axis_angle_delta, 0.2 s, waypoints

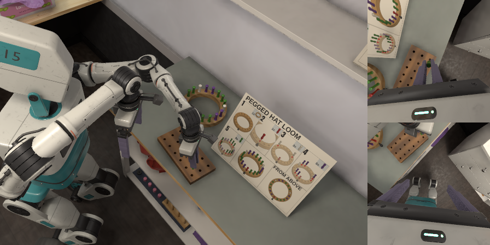R 372 -25 316, 0 0 -100, 0 -100 0, 128. L 589 47 116, 17 -3 -98, -17 -99 0, 14. Base. Camera 590 -592 1178, -6 61 -79, 98 19 8

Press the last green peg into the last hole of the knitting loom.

right position: 0.0 0.0 0.0
left position: -1.0 3.8 2.1; rotation: 0.01 0.00 1.00 6.6; gripper: 0.0
base: 0.0 0.0 0.0
